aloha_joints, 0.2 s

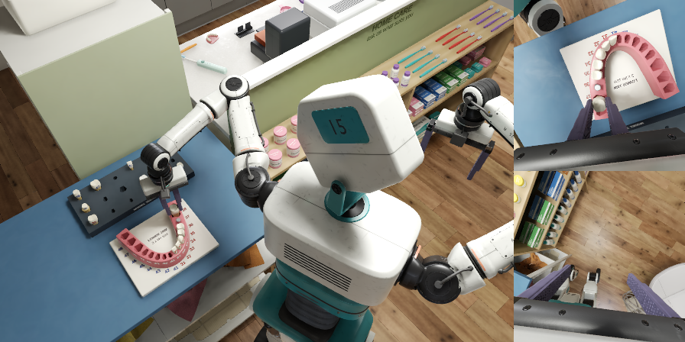R joints 131 35 -103 98 -56 97 -119, 412 -155 293, 0 0 -100, 0 -100 0, 128. L joints 103 39 83 131 83 83 68, -17 518 92, 0 -1 -100, -85 53 0, 28. Torso joints 388. Base. Camera -471 -140 1235, 50 35 -79, 54 -84 -4
[1.799, 0.677, 1.441, 2.295, 1.441, 1.445, 1.182, 0.22, 2.287, 0.617, -1.800, 1.703, -0.974, 1.697, -2.085, 1.00, 0.388, 0.000, 0.000, 0.000]

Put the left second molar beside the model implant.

[1.796, 0.681, 1.487, 2.299, 1.474, 1.412, 1.178, 0.00, 2.287, 0.617, -1.800, 1.703, -0.974, 1.697, -2.085, 1.00, 0.388, 0.000, 0.000, 0.000]
